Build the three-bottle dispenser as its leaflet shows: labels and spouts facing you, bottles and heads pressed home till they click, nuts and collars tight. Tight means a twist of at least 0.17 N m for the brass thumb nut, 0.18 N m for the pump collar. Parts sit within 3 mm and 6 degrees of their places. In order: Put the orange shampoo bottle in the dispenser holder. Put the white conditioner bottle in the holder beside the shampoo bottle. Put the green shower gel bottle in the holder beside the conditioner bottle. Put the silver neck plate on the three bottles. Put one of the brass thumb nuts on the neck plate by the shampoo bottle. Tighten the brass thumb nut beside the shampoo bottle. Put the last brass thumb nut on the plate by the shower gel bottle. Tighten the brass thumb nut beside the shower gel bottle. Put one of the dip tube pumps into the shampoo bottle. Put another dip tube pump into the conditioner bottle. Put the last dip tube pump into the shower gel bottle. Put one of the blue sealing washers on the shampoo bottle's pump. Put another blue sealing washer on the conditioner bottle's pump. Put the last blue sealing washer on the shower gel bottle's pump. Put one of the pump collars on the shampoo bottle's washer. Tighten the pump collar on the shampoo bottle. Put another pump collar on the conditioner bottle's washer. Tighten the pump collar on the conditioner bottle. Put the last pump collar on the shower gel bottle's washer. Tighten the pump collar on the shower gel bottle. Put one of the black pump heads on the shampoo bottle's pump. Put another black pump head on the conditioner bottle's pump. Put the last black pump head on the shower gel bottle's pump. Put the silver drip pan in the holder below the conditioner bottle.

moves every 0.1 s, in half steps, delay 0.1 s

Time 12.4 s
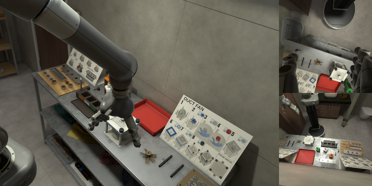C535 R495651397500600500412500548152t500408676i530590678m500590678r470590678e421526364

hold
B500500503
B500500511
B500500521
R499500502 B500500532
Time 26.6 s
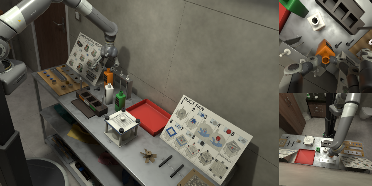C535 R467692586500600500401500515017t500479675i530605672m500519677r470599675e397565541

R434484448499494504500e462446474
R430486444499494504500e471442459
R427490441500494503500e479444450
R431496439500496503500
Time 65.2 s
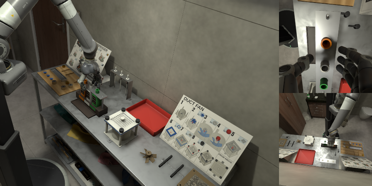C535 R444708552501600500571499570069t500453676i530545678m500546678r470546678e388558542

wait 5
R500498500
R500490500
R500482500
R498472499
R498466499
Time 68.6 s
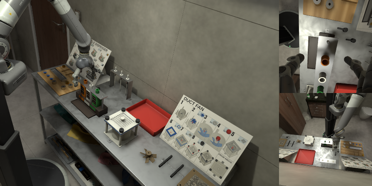C535 R431706564501600500563499578110t500428676i530625657m500562678r470625657e377556546

R456526542500490500500t500509500m500488500e476518527
R456526542500488500500t500509500m500488500
R456526542502488501500t500509500m500488500
R458526543502490501500t500509500m500488500
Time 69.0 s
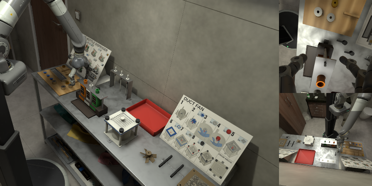C535 R420713575501600500555500583084t500439676i530625657m500546678r470625657e373560551

R458526543500490500500t500510500m500488500
R457526545500490500500t500510500m500488500
R455526543500488500500t500509500m500495500
R456526542502488501500t500511500m500495500
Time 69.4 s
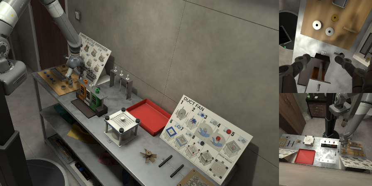C535 R411719584501600499548500588060t500449676i530625657m500533678r470625657e368565557

R458526540502490501500t500512500m500496500
R458526543500490500500t500512500
R456526542500488500500t500513500
R458524540502488501500t500503499m500496499r500500501
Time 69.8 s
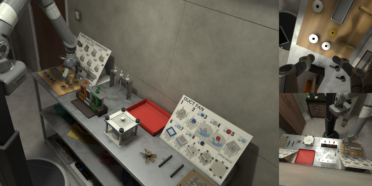C535 R403724593500600499542501591046t500460676i530625657m500529678r470625657e363571562

R463522537503490500500t500507498i500497502m500487497r500496504
R468520533501492498500t500503499i500499500m500498499r500500501
R472518529500494500500t500509498i500498501m500493498r500496503
R478512521500494500500t500503501i500502498m500507502r500501499
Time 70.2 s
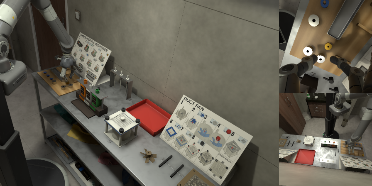C535 R395729601500600500535500594033t500467675i530622658m500522676r470624658e358575565

R487508513r500502498
R492504507t500499501m500507502r500503497
Ri500501499r500505496
Rr500505496
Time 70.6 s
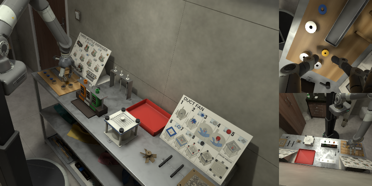C535 R392731603500600500533500594036t500469676i530624657m500528678r470620661e357577566

Rr500505496
R501502498
R500512500
R500522500
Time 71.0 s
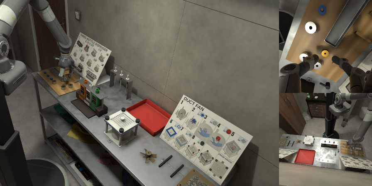C535 R392732603500600500533500594036t500469676i530624657m500529678r470624658e357578566

R500528500
R500528500
R500522500r500502498e504518508
R500516500e503512505
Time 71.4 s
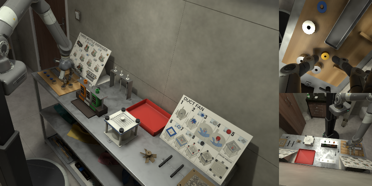C535 R392737603500600500533500594036t500469676i530624657m500529678r470623658e358582568

Re503506502
R500502500
hold
hold
Rt500508500m500495500r500502498
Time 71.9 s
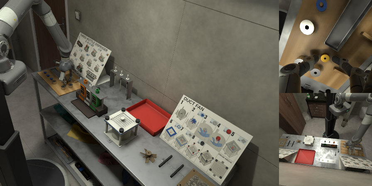C535 R392739603500600500533500594036t500469676i530624657m500529678r470623659e359583569

Rt500510500
Rt500505500m500494500
Rt500505500m500494500
Rt500499500m500495500
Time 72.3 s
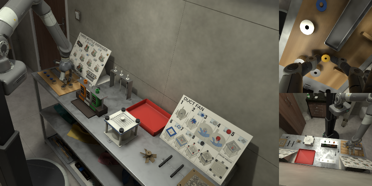C535 R392739603500600500533500594024t500476676i530624657m500523678r470622659e359583569

Rt500504499i500499501m500496498r500502498
Rt500507498i500497503m500491497r500499501
Rt500507498i500493506m500493497r500494505
R500496500i500492506m500493498r500492506
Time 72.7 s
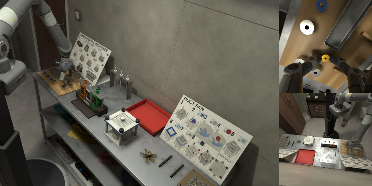C535 R392739603500600500533500594020t500477676i530622659m500521678r470620661e359583569

R500488500t500506498i500492506m500492497r500491507
R500478500i500492506r500492505
R500470500i500492505r500492505
R498468499t500507498i500492505r500494504
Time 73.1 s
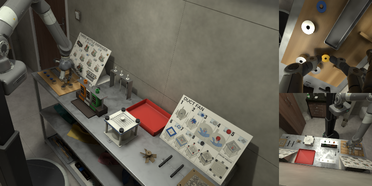C535 R392734603500600500533500594020t500478676i530612667m500521678r470609669e358579567

R500470500i500492505m500491497r500492505
R500480500i500493504
R500490500i500493504r500496502
Ri500493504m500490497r500498501
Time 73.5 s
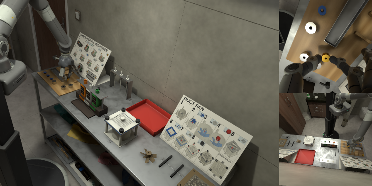C535 R392730603500600500533500594020t500478676i530603672m500521678r470602674e357576566

Ri500494503r500498501
Rt500507498i500494503r500498501
Rt500508497
R501498498500498500500m500489496
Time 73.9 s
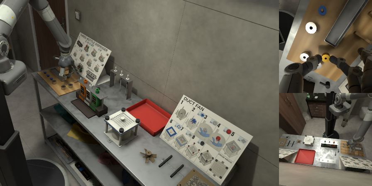C535 R392730603500600500533500594020t500478676i530596675m500521678r470600675e357576566

R508484493500486500500r500498500
R515468484500474500500i500499501m500488496
R524450476500460500500t500508497m500487496r500498501e521456471
R531438471500448500500t500509497m500486495r500497501e527446460
